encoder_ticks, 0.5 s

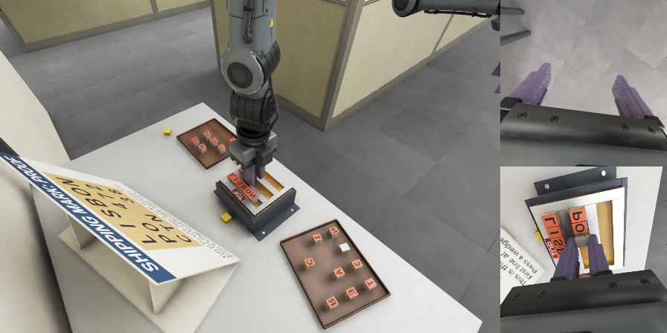R joints -16 111 -75 114 1 -4 116, 66 -581 99, 0 0 -100, 35 94 0, 19. L joints 35 -16 -35 72 23 -111 15, 532 -58 217, 0 0 -100, 0 100 0, 94. Torso joints 581. Camera 257 -915 561, -34 57 -74, 87 50 -2
1871,3308,1197,3341,2060,2008,3364,19,2445,1866,1653,2867,2312,789,2220,94,581

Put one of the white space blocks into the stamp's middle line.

1870,3284,1201,3325,2055,2001,3360,29,2445,1866,1653,2867,2312,788,2220,94,581
